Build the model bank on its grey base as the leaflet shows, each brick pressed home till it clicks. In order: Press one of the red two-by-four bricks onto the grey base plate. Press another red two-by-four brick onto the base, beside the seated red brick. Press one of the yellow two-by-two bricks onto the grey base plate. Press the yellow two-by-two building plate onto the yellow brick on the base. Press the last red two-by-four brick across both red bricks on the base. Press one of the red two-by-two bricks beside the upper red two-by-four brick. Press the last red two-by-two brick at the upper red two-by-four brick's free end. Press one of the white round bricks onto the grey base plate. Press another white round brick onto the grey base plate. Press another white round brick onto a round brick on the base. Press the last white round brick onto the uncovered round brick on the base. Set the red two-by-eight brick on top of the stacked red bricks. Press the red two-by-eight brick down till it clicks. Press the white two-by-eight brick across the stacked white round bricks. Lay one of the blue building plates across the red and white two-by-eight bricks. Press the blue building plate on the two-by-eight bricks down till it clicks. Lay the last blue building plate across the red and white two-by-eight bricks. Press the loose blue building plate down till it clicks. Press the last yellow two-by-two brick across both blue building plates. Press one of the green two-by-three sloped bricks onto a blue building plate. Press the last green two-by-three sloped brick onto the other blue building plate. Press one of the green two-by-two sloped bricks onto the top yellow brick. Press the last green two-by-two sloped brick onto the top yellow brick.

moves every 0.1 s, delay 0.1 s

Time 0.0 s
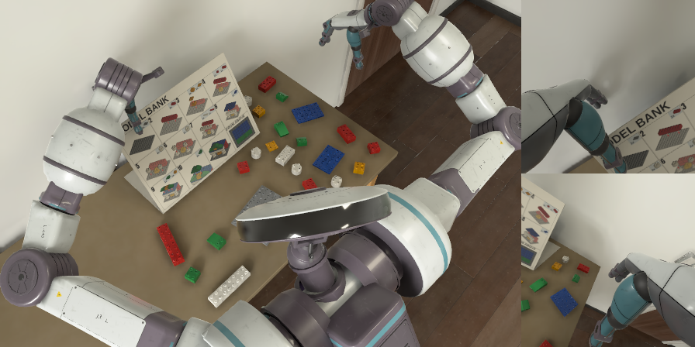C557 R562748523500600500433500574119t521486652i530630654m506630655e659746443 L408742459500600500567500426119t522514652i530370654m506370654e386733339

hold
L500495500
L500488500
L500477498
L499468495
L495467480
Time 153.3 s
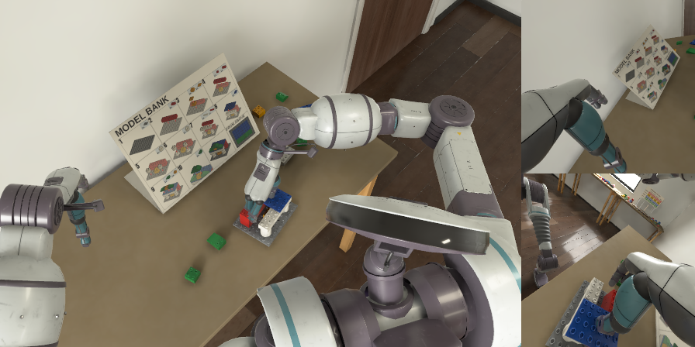C557 R501788413500600501444500417047t521512652i521604654m509555593e623744451 L402727376500600500527500404119t522514652i530370654m506370654e408713244

R500496502t501499502
R500490501
R502486502496502503500
R506484510498507502500t500500499e516491500
R510482523499514501500t500497499i500498497e526486499
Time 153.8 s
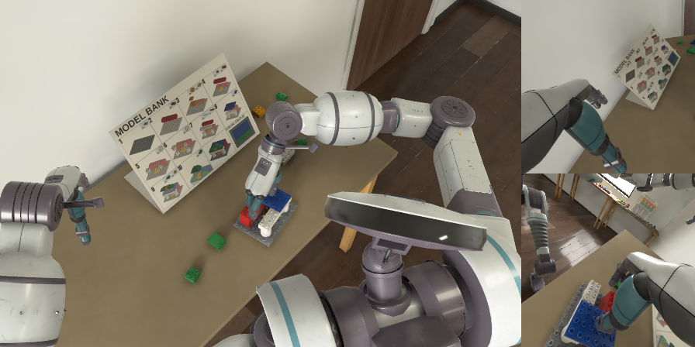C557 R502783414497600496442495419048t522511654i521604654m509555593e626743450 L402727377500600500527500404119t522514652i530370654m506370654e408713244

R516485539500523500500t500500499i501494491
R520490549500529500500t500503496i502492486
R523494556500533500500t501508490i501496492
R524496557500534499500t502511483i501497492e545486490
R524499557501534499500t501509494i500497499m500500499e542484489
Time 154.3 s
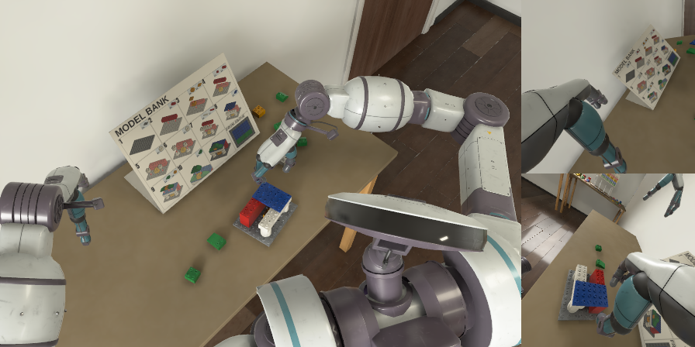C557 R512778438496600497410495456035t523519643i523595641m509555593e647737447 L402727377500600500527500404119t522514652i530370654m506370654e408713244

R523503557501534499500t499498501i500500498m500499500e536487489
R523506557501534499500t500500496i500500498e531490489
R523509557501534499500t500503496i500498499m500500499e526492490
R522510557501534499500t501509496i501492499m500500496e522493491
R522511557501534499500t500500498i500501500m500501500e517496493
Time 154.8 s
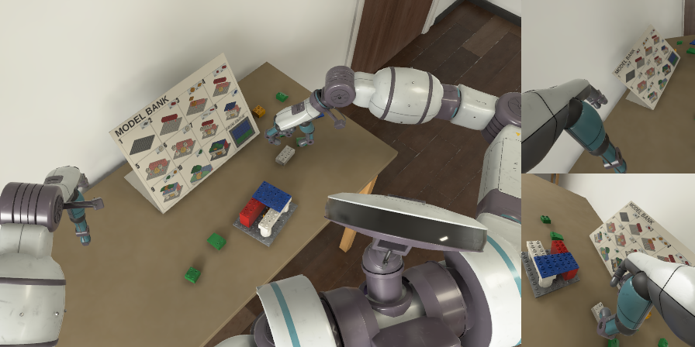C557 R522780464497600499400497508030t523523638i524593638m509554592e660733442 L402727377500600500527500404119t522514652i530370654m506370654e408713244

R522511557501534499500t500501500i500499499m499500500e511498495
R522513556501534499500t500504499i500496498m500500497e507499497
R522514556501534499500t501498498i500502499m500500501e502499499
R522516556501534499500
R521517555501534499500t500495499
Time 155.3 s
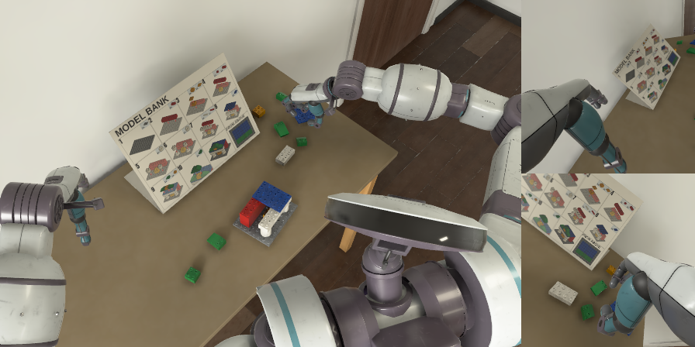C557 R535787495498600499425499566028t524525636i524592637m509554592e665732440 L402727377500600500527500404119t522514652i530370654m506370654e408713244

R520517552501532499500
R517515545501528498500e488504505
R513514536501522498500e488502505
R508513524501515498500
R505512514501509499500
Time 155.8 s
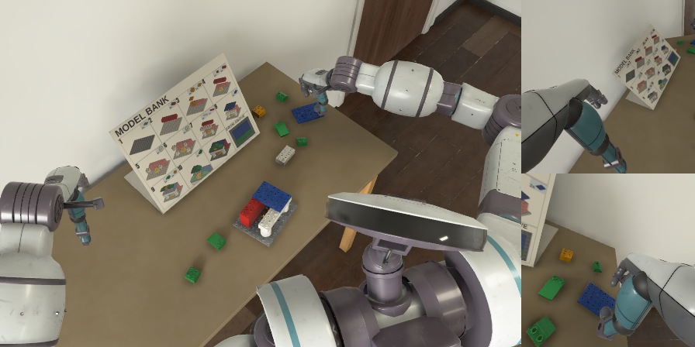C557 R543794515499600499460500592031t524523636i524594637m508554592e660735442 L402727377500600500527500404119t522514652i530370654m506370654e408713244

R502508506501505499500
hold
hold
R499500500
hold
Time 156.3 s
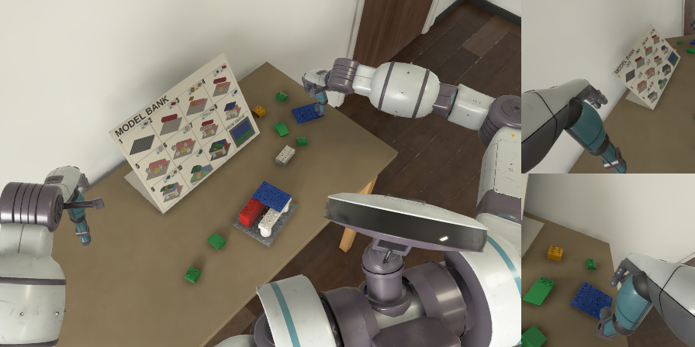C557 R544796517500600500464500593031t524522636i524594637m508554592e659736443 L402727377500600500527500404119t522514652i530370654m506370654e408713244

R497503500
R494507498
R492513498
R494518498
R496522499
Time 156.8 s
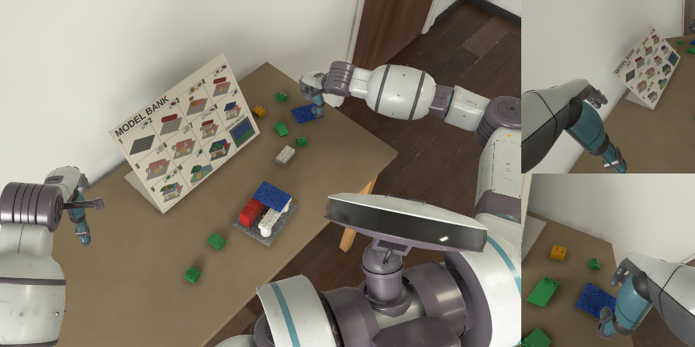C557 R541801516500600500464500593031t524522636i524594637m508554592e657738443 L402727376500600500527500404119t522514652i530370654m506370654e408713244

R496524498e497509500
R497520499
R498513499
R500507500
R500505499
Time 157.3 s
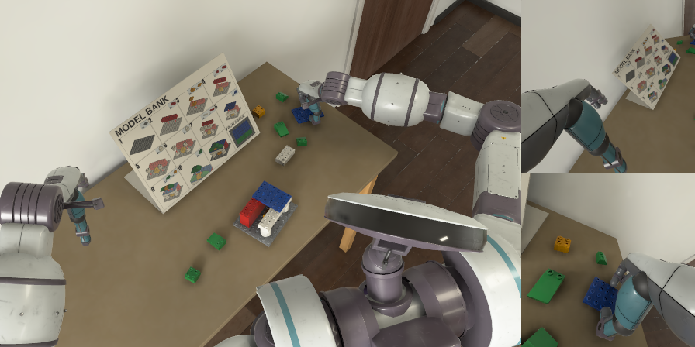C557 R540808516500600501464499593031t523522635i524593636m508554592e656741443 L402727376500600500527500404119t522514652i530370654m506370654e408713244

hold
Rt501502498i501498499
Rt500501499i500499500
Rt501505499i501495499m500500499
Rt501509498i501491498m500499496
Rt501512497i502489497
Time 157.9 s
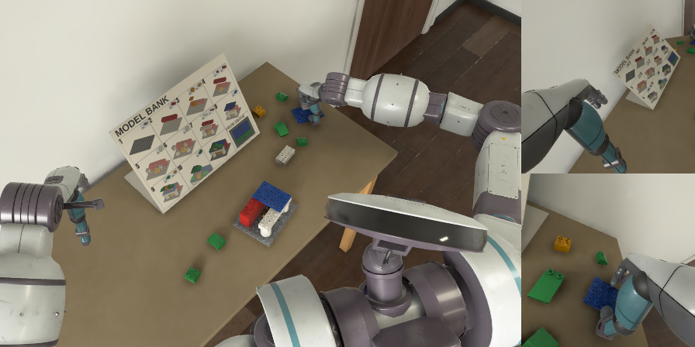C557 R540809516500600501464499593029t524524634i524592635m508554592e656742443 L402727376500600500527500404119t522514652i530370654m506370654e408713244

Rm500500496
Rm500500496
Rm500500496
Rm500500496
hold
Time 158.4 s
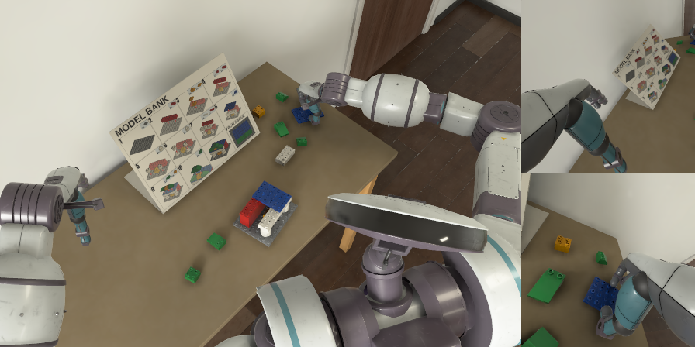C557 R540809516500600501464499593029t524524634i524592635m509554585e656742443 L402727376500600500527500404119t522514652i530370654m506370654e408713244

Rm500500496
hold
R500498500m500501497
R500489500
R499477499
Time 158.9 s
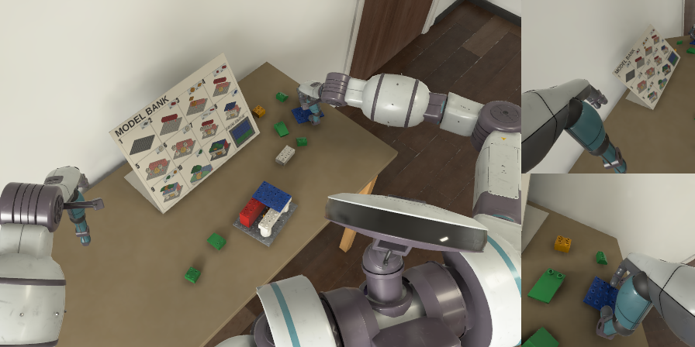C557 R540808516500600500464500593029t524524634i525592635m509555580e656741443 L402727377500600500527500404119t522514652i530370654m506370654e408713244

R499465497499498500500e502482501
R495463487499492500500e505481500
R488467470500481500500e511483497
R482476453500472500500e512490496
R480479447500468500500e514490495
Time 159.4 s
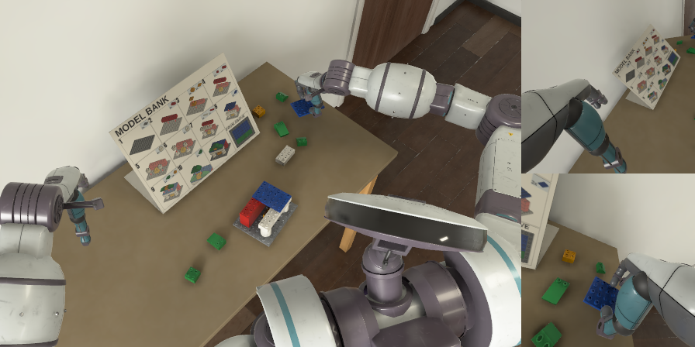C557 R537793508500600500449500586029t524524634i525592636m509555580e659734443 L402727377500600500527500404119t522514652i530370654m506370654e408713244

R479482444499467500500
R478483444499466500500
R478484444499466500500
R479486444499466500500e496497502
R479487443498466500500e491497504
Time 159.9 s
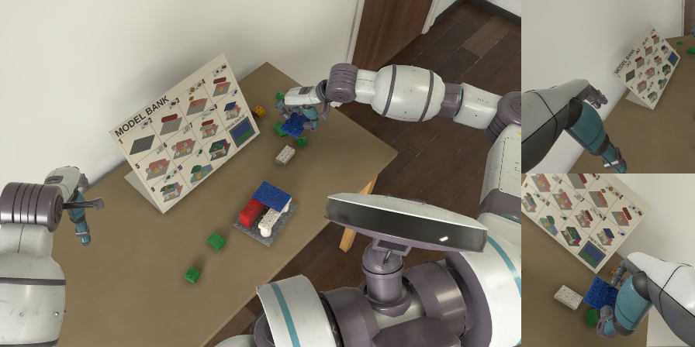C557 R527785483501600501413500549029t524524634i525592636m509555580e661732442 L402727377500600500527500404119t522514652i530370654m506370654e408713244

R478488443498466500500e488499505
R477489442498466500500e482503507
R477491442498466500500e476505509
R478496442498466500500e471508510
R477500442499466500500e467510510
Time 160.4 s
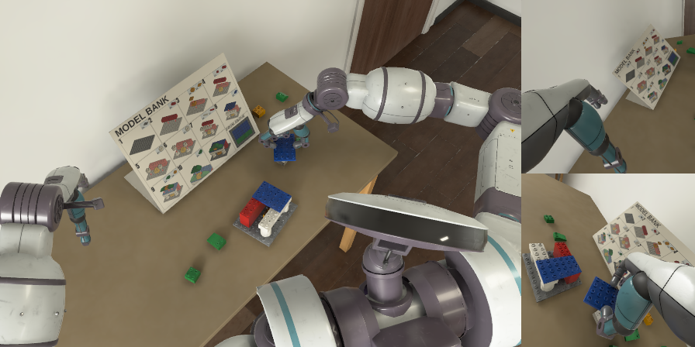C557 R515778452500600501401501487029t524524634i525592636m509555580e651732446 L402727376500600500527500404119t522514652i530370654m506370654e408713244

R477504442499466500500e462512510
R477506442499466500500e457513510
R478507443499467500500e454513509
R478508444499468499500e451514507
R481510451499472499500e454512505
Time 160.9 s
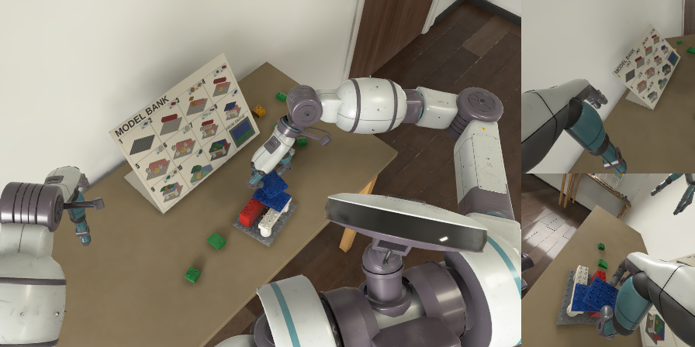C557 R504781423500600501424500435029t524524634i525592636m509555580e631738450 L402727377500600500527500404119t522514652i530370654m506370654e408713244

R484514461499477500500
R490518475499485500500
R495518488499493500500
R499513497
hold
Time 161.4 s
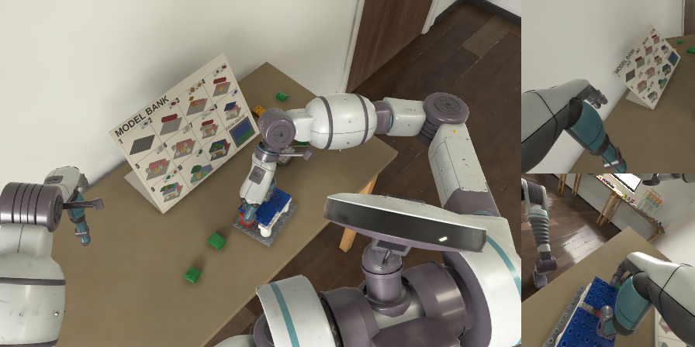C557 R498787409500600500445500416029t524524634i525592636m509555580e619743451 L402727377500600500527500404119t522514652i530370654m506370654e408713244

hold
R500500500
hold
hold
hold
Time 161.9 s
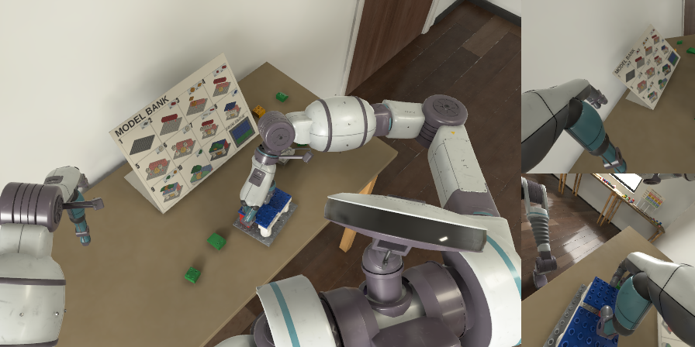C557 R498789409500600500445500416029t524524634i525592636m509555580e619744451 L402727377500600500527500404119t522514652i530370654m506370654e408713244

R501504502
R502507503499501500500
R502508503
R502505502
R501504500
R500504500
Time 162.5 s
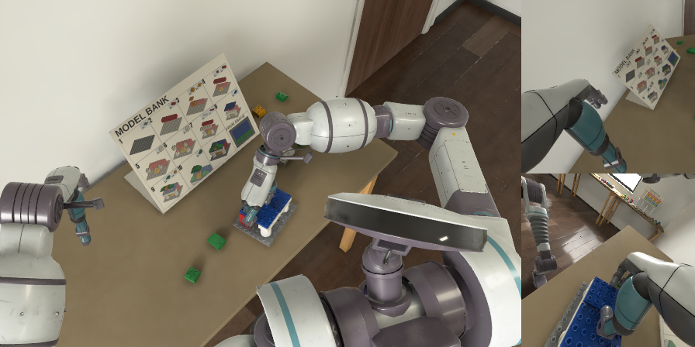C557 R499791410500600499444499417029t524524634i525592636m509555580e621746450 L402727377500600500527500404119t522514652i530370654m506370654e408713244

hold
R500502500
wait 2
R500501500t501506499i501494499
R500500500t499500500i500499500
R500499500t500499501i500501501e501494501
R500497500t499499501i500501502e500494501
R500494500t499499503i499502503
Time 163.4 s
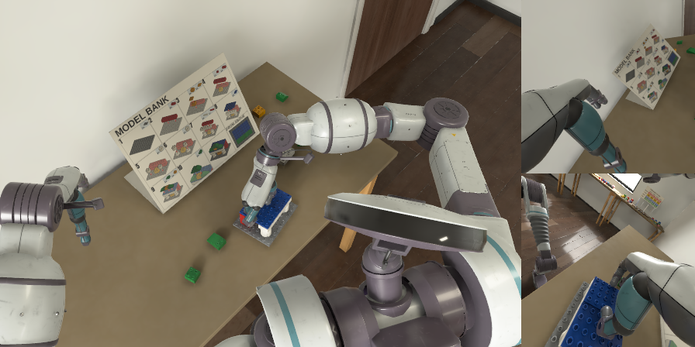C557 R499792410500600499444499417029t524524634i525592636m509555580e621746451 L402727377500600500527500404119t522514652i530370654m506370654e408713244

R500491500t497497505i499503505m500500502
R500488500t496494510i498502507m500499507
R500488500t499492513i498508513m500500507
R500488500t501493512i499504512m500500508
R498490498t504496507m500500507
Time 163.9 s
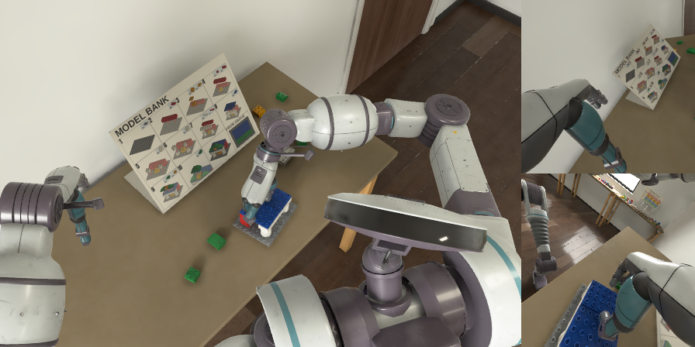C557 R499787410500600499444499417042t520515648i522601650m509555586e621743451 L402727377500600500527500404119t522514652i530370654m506370654e408713244

R493494490t502498503i500502503
R487498480501500500500t501498501i499503501
R483501473t500499500m500500501e478495501
R483502474t499499500e477496500
R489504483t498500500e486499500
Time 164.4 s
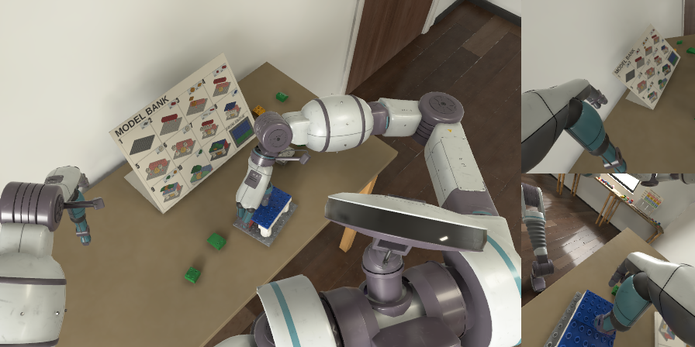C557 R494785402500600500444500417047t523512653i521604655m509554592e612741451 L402727377500600500527500404119t522514652i530370654m506370654e408713244

R496508494
R501510500
R501510501
R500510500
R500514500t501499500
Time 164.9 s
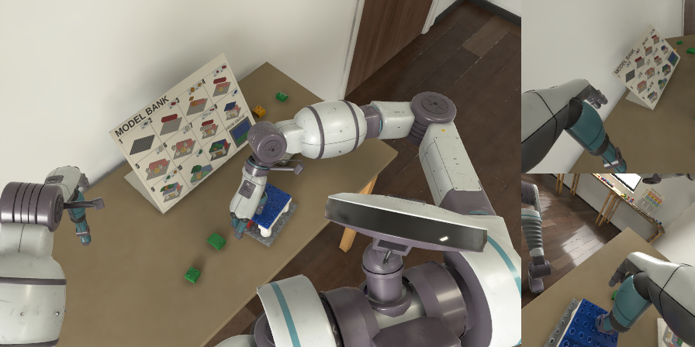C557 R492787399500600501444501417046t521512653i521604655m509554593e611742451 L402727376500600500527500404119t522514652i530370654m506370654e408713244

R500517501
R500520502
R501523502
R501525502t501501501
R501523502
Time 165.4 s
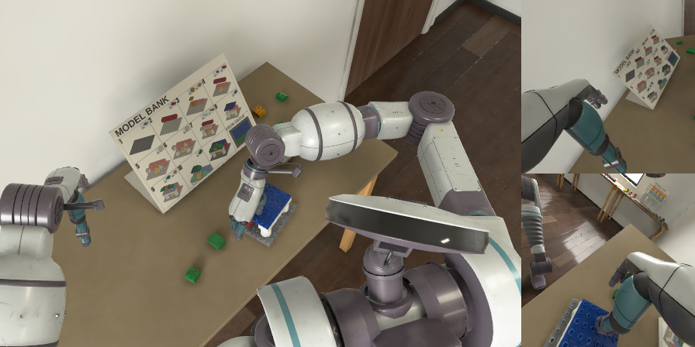C557 R492789399502600505444505417048t521511652i521604655m509554593e609741451 L403727376500600500527500404119t522514652i530370654m506370654e408713244

Rt502502502
hold
hold
R502509503e512516498
R501497503t502502502e512510499
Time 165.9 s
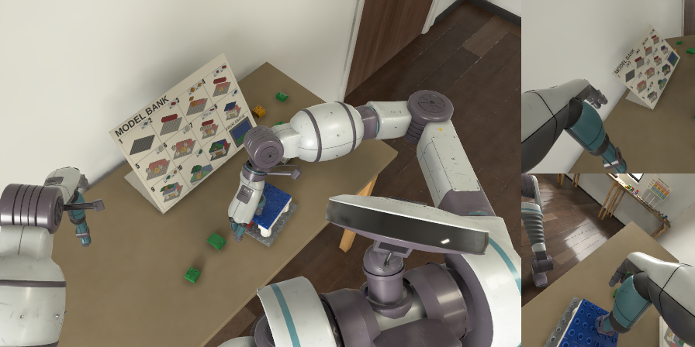C557 R492789399503600507444507417048t521511653i521604655m509554593e608740451 L403727376500600500527500404119t522514652i530370654m506370654e408713244

R500491502t503502501
R501486500495501503500
R506478504497504502500t500500499
R513470511498508501500t499497499i500498497
R524471525499514501500t499499498i501495491e540482500
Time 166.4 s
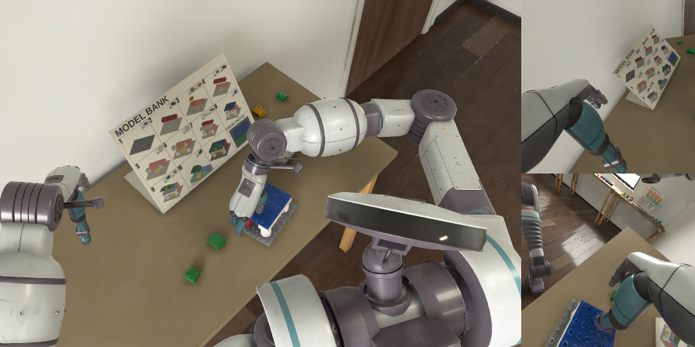C557 R492783399501600501443501418045t523514654i521604655m509554593e612739452 L402727377500600500527500404119t522514652i530370654m506370654e408713244

R533477537500519500500t499504493i502492487e555482498
R539484546500522500500t501509485i503492484e563486494
R539491550499522500500t502510482i502492490e562492491
R536495554499522500500t502508487i501497495e558494488
R532498556500522500500i501497499e550495487
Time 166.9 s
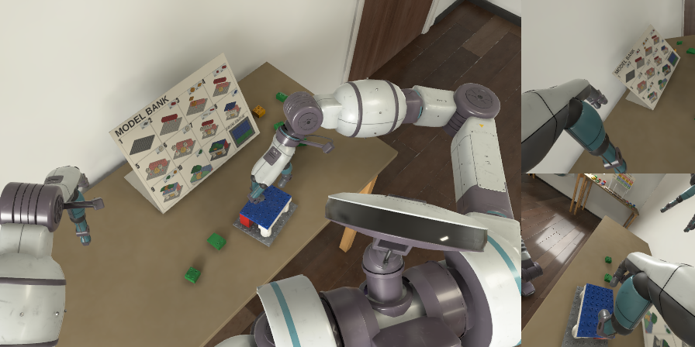C557 R510772420500600500418500443029t524523637i525591636m509554593e643732448 L402727377500600500527500404119t522514652i530370654m506370654e408713244

R528499559501522500500t500503498i501497499e542495487
R524501560500522499500e533497489
R518501563500522499500i500498500e523496492
R512503564501522500500i499500500e516496494
R505504565501522500500t500503499i500498499m500500499e505496498
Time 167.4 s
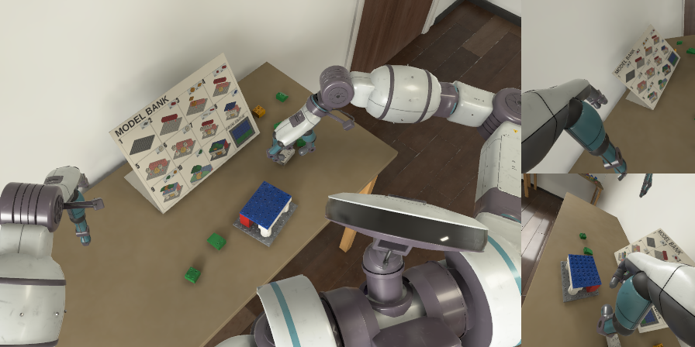C557 R523772450500600499402500478023t524527633i525587635m509554593e659730443 L402727376500600500527500404119t522514652i530370654m506370654e408713244

R499503565501523500500t500501500i500499500m500500501e497496501
R493505564501523500500t500501500i500498500m500501500e488497505
R487507563501522500500t500504499i500496499m500500497e482497507
R481510562501522500500t500501500i500501500m500500501e473497510
R476512560502522500500m500500501e467497511
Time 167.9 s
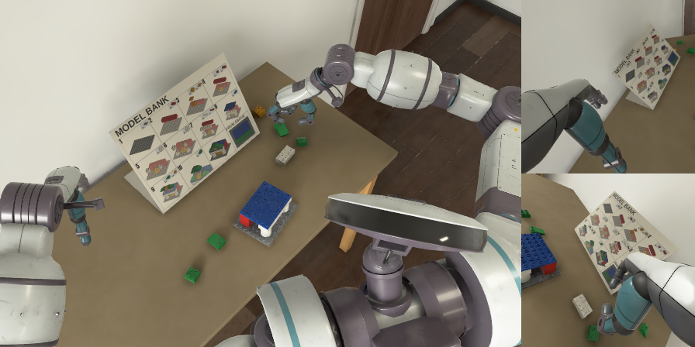C557 R521775483500600498401500517019t524530632i526584634m509555591e653729445 L402727377500600500527500404119t522514652i530370654m506370654e408713244

R472516557502523500500e463500511
R469519554502523500500i500501501e458502511
R468524550502522500500e455504510
R469528544502520500500e456506508
R474530533502517500500
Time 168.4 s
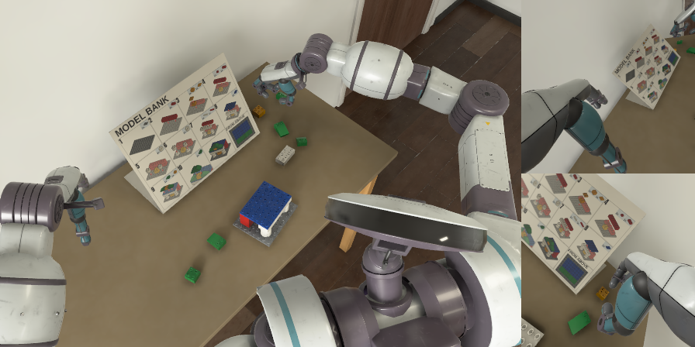C557 R508784510500600498415501553021t524530633i525587635m509555593e632730451 L402727377500600500527500404119t522514652i530370654m506370654e408713244

R481531522502514500500
R488525512502509500500
R493519506502505500500
R496510501
R497504499501501500500
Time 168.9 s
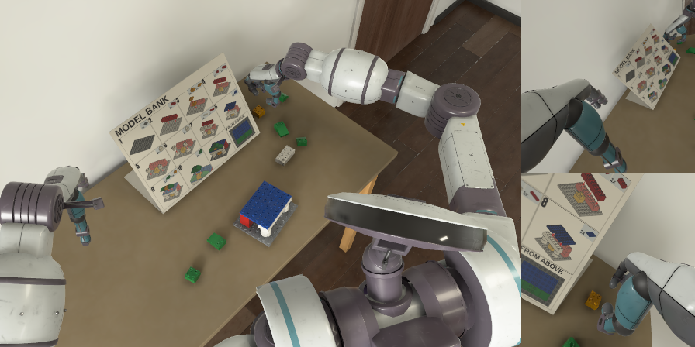C557 R502796519500600499426500568021t524530633i525587635m509555593e624735451 L402727377500600500527500404119t522514652i530370654m506370654e408713244

R498500499
hold
hold
hold
R497504497
R495509494
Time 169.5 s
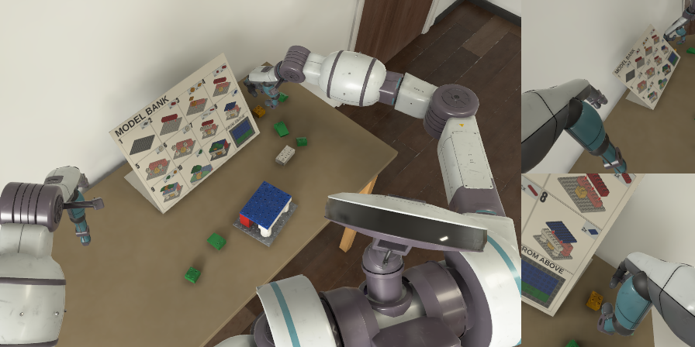C557 R501797519500600500427500568021t524530633i525587635m509555593e624735451 L402727377500600500527500404119t522514652i530370654m506370654e408713244

R494516493e497505500
R496520496e497506500
R497522498
R498521498t500501501i500498500
R499517498t500505501i500495500
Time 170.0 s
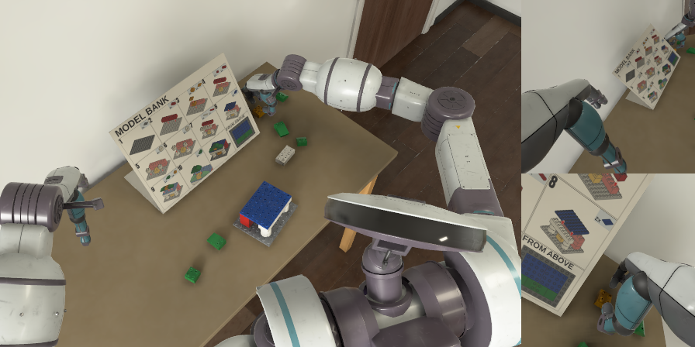C557 R499805517500600500426500568021t524530633i525587635m509555593e622739451 L402727377500600500527500404119t522514652i530370654m506370654e408713244

R500510499t500508500i501492500
R500504500t500510500i501490500
Rt500499499i500498499
Rt501503497i501494496m500500497
Rt501509495i502489494m500499496
